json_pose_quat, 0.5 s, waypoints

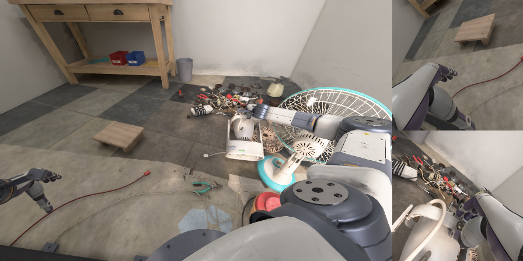R 554 -670 266, 25 -21 -94, 73 -60 33, 7, tips 16 31 124, 24 53 124, 3 53 124, -12 60 121, -27 62 109. L 520 277 331, 0 0 -100, -100 0 0, 96, tips 15 12 123, 21 -106 124, 4 -106 125, -13 -107 122, -28 -104 102. Base. Head -30 42. Camera 124 -43 771, 64 -37 -67, -50 -87 0
{"right": {"position": [0.554, -0.670, 0.266], "rotation": [0.152, 0.891, 0.421, 0.069], "gripper": 0.007, "thumb": [0.016, 0.031, 0.124], "index": [0.024, 0.053, 0.124], "middle": [0.003, 0.053, 0.124], "ring": [-0.012, 0.060, 0.121], "little": [-0.027, 0.062, 0.109]}, "left": {"position": [0.520, 0.277, 0.331], "rotation": [0.000, 0.707, -0.707, -0.001], "gripper": 0.096, "thumb": [0.015, 0.012, 0.123], "index": [0.021, -0.106, 0.124], "middle": [0.004, -0.106, 0.125], "ring": [-0.013, -0.107, 0.122], "little": [-0.028, -0.104, 0.102]}, "base": [0.000, 0.000, 0.000], "head": [-0.522, 0.734]}

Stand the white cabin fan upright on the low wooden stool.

{"right": {"position": [0.497, -0.602, 0.339], "rotation": [0.175, 0.887, 0.420, 0.080], "gripper": 0.000, "thumb": [0.020, 0.069, 0.106], "index": [0.019, 0.036, 0.116], "middle": [0.004, 0.044, 0.120], "ring": [-0.012, 0.057, 0.119], "little": [-0.027, 0.060, 0.109]}, "left": {"position": [0.520, 0.278, 0.331], "rotation": [0.000, 0.707, -0.707, 0.000]}, "head": [-0.520, 0.734]}
